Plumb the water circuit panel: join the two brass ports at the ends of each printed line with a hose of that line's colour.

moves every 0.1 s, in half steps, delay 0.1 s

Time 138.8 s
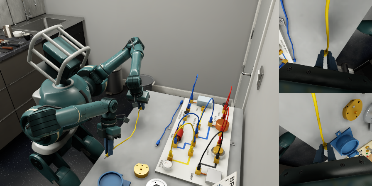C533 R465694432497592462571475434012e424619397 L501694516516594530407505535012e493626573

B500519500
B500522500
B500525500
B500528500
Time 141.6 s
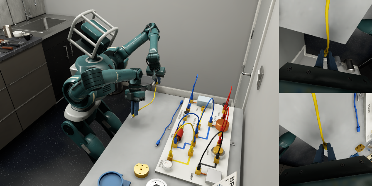C533 R492694501497592462571475434012e451619465 L528694584516594530406505535012e520626641

R500478500504510488500 L500478500488498504500
R500470500505516482500 L500468500484498505500
R502460500505520476500 L504460500480498507500
R508456500507522474500 L508456500476498507500
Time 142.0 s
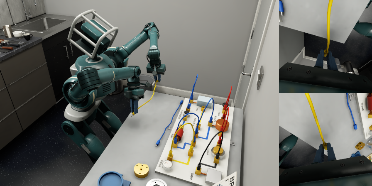C533 R492690501503593464563470428012e446617463 L528689584513597522406505534012e518626646

R518456497507522472500 L516456497476498507500
R530458493507522472500 L526456491476498509500
R546460489507522472500 L539460483476498509500
R560462486507524472500e492492504 L551464480474498507500e500510510
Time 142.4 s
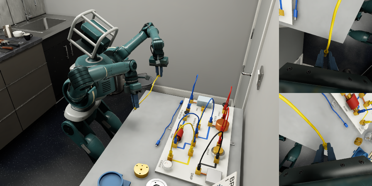C533 R497679500518593468541463417012e438615461 L532679583506600502405505531012e516630656

R571468484507524472500e502492508 L559468474474498507500e504508502
R579472484507524470500e512496508 L565472472474496507500
R585476485507524470500e522498511 L571478466476496509500
R591480485507522470500e528500513 L573482464476498509500
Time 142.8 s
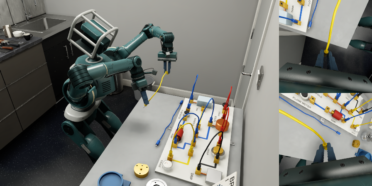C533 R513672496532589468517462409012e441614463 L546672577501598483404505528012e518632654

R595486485507522470500e533502517 L575486462474498507500
R597490485507524470500e539504519 L577490462474498505500
R596494487507524470500e545508521 L577494460474498507500
R596498487507522472500e547510523 L577496458474498507500
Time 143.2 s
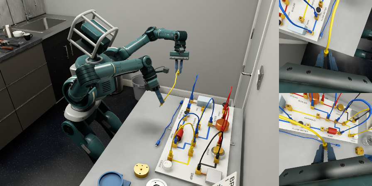C533 R531669493544584466496465407012e447615466 L560669570496594467404505526012e522635649

R596500487507522472500e549512526 L577500458474496507500
R596502487507522470500e551514528 L575502460476496507500
R590506489507524470500 L571506462476498507500
R584512489507524470500 L569510464474498507500
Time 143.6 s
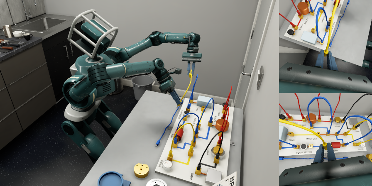C533 R551669490554575462473473408012e458617472 L577669562491586449403503523012e528640639

R578518488507522470500 L565518470474496507500
R570524486507522470500 L559524474474496507500
R556532488507522472500 L547530475476496507500
R542536489507520476500 L535536477478498507500
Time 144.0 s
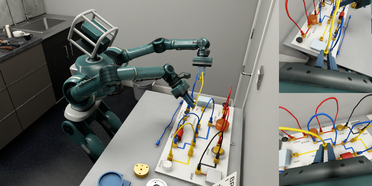C533 R570673487563563455451488414012e470624479 L592673554487572432402502521012e533650623

R528536493505516480500 L523536475482498505500
R516534495503512484500e520532497 L509534468488498504500
R506530498502506492500e514530490 L497528458494498502500
R500526498502502496500 L492526448
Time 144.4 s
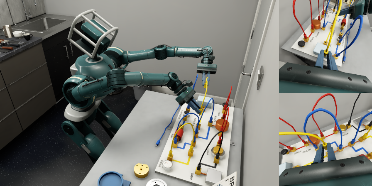C533 R575681486566556450441498419012e475630479 L596681548485563424402501519012e535657617

R498522500 L488522442
R500524500 L488522442
R500520500 L490522446
R500520500 L492520452498500500500
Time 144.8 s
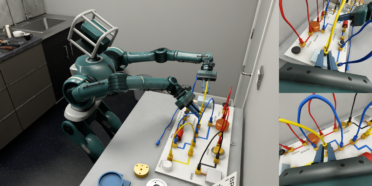C533 R575685486567556450441499420012e475632479 L593686537485563424402500519012e534659612

R500518500 L493516460
R500514500 L493514468
R500510500 L495512476
R500508500 L497508484
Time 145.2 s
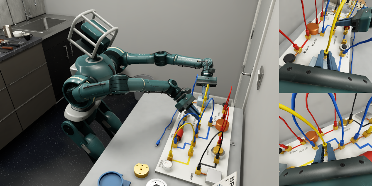C533 R575689486567556450441499419012e476634478 L592690527485562423402501519012e533661604

R500508500 L498506490
L500504494
hold
hold
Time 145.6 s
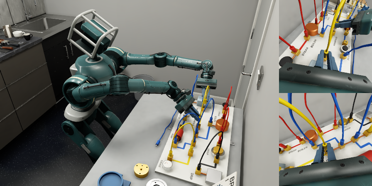C533 R575690486567556450441499419012e476635478 L591691525485562423402501519012e533662602

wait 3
R500500500500502500500
hold
hold
R500502500 L498502500
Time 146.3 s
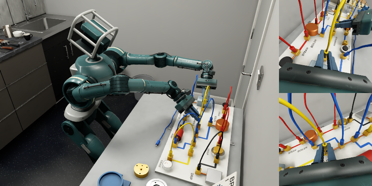C533 R575690486566556450440499420012e477635479 L591691525485562423402501519012e533662602

R500506502498500500500 L496506500
R500510502 L494510502500500502500
R500512502498500500500 L494514502
R500514502498498498500e504516492 L496514500
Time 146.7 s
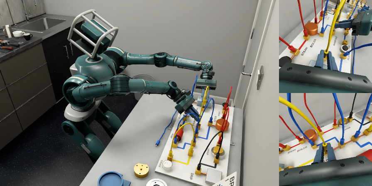C533 R575692486566555449440498420012e477635479 L591692525485562423402500519012e534663605

R500514502e504522488 L498514500
R500512500 L500514502
R500512500 L500512502
R500512500 L500514500
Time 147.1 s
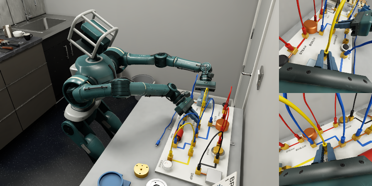C533 R575694486567554449441498420012e478638477 L590695526485562423402500519012e534664606

R500514500 L500516500
hold
hold
R500516500502500504500 L500516500
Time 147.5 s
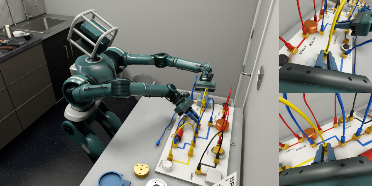C533 R575695486568553449441499420012e478639477 L590695526485561422402501519012e534664606

R500522500502500506500 L502522500504500502500
R502530500502500508500 L502530500506500502500
R502536500504500508500 L504538500508500502500
R502546500504498510500 L506546502508500502500
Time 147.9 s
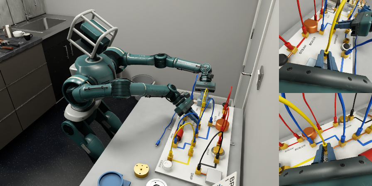C533 R575696486567554449440498420012e479639478 L590696526485561422402500519012e534665605

R502556500506498512500 L508554502510500502500
R502560500 L508558502512500502500
R502554500 L508560502514500502500
R502556500
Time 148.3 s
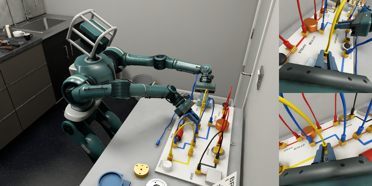C533 R575697486567554449441498419012e479641478 L590698526484561422402499519012e533666602

R502556500506498514500
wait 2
R502548500506500512500 L508546502
R502540500504500510500 L506538502510500500500
R500524500504500506500 L504524502506500500500
